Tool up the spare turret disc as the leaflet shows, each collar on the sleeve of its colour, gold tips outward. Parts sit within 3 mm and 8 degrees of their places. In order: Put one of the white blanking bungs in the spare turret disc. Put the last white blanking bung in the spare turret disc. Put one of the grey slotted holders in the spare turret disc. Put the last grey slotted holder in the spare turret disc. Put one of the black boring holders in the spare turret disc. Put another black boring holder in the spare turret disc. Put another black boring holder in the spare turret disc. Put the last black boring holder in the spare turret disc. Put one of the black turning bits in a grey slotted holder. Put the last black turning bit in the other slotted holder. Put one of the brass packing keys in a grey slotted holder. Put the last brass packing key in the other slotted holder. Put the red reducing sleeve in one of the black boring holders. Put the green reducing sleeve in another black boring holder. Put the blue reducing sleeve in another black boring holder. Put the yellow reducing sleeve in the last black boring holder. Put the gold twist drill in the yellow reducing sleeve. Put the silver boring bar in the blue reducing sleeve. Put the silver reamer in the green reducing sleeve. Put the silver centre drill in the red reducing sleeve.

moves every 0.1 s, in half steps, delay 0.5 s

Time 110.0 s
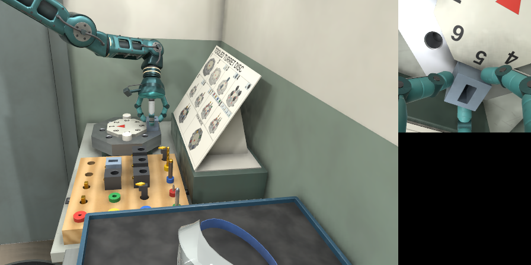C525 R463608511500600502488498599041t500477650i527516652m473516652e412531487

R506458488509490498500t500491502i504502500
R508474467519478499500i501500501m499501501
R510488450523470498500t500497501
R512492446523466498500
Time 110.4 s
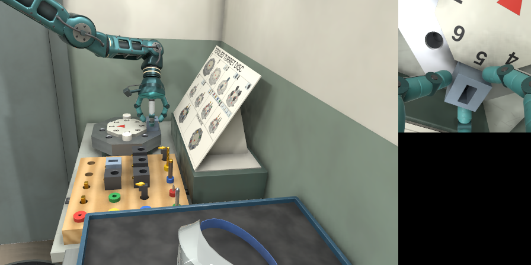C525 R463608511500600502487498599046t500474650i529517652m471517652e412531487

R504496425519456496500
R491498394515444494500
R476500376507440492500
R468500372497442490500
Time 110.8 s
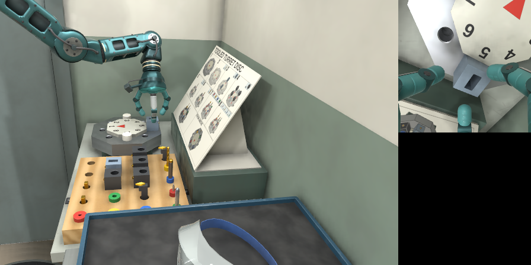C525 R464601507501599512476489597059t500464652i533519652m467519652e408540480

R461500377489448488500
R458500379484450489500
R453504383480452490500
R450508388477456489500
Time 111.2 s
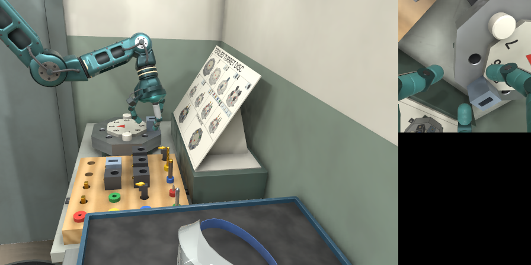C525 R464600489498597524444479580058t500463652i533519653m467519653e399554464

R455526409478466494500
R465550436482476496500
R481558467490486497500
R493550490
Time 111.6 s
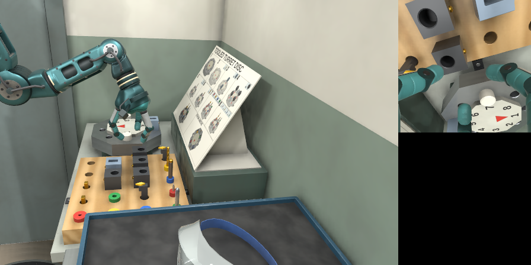C525 R455600462497599515416490553058t500463652i533519653m467519653e383563449

R500530500
R501512502
hold
hold
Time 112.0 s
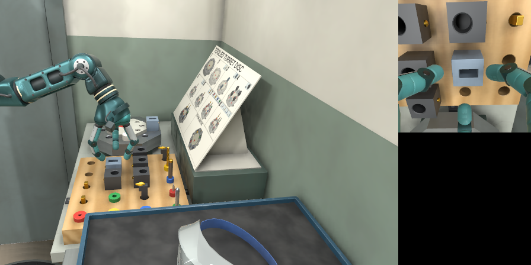C525 R445608444500600501405500532058t500463652i533519653m467519653e366566444

Rt500501500i498499500m501499500
Rt500506500i494496500m506496500
Rt500511500i489494500m511494500
Rt500511500m510494500
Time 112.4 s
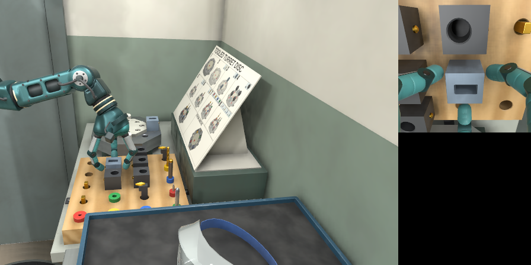C525 R445613444500600500405500532058t500463652i533519653m467519653e363566443

Rt500505498i492496497m507496497
Rt500516493i477487488m518489490
Rt500527485i465480476m529483479
Rt500531484i463478474m530483479
